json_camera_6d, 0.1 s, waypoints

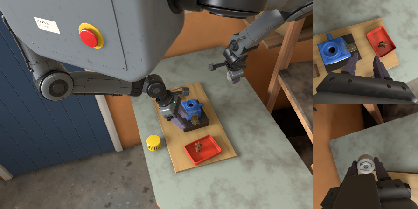R 334 -129 1195, 22 25 94, 27 91 -30, 50. L 108 65 1108, 56 64 53, -26 74 -62, 46. Base. Camera 998, -9 -66 -75
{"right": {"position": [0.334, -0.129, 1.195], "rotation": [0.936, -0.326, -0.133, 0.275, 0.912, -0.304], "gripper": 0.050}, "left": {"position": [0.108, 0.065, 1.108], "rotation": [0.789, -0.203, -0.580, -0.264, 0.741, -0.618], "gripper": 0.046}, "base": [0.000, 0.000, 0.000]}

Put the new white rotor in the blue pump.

{"right": {"position": [0.334, -0.129, 1.195], "rotation": [0.935, -0.328, -0.133, 0.275, 0.909, -0.312], "gripper": 0.039}, "left": {"position": [0.080, 0.035, 1.141], "rotation": [0.791, -0.208, -0.575, -0.257, 0.740, -0.622], "gripper": 0.046}, "base": [0.000, 0.000, 0.000]}
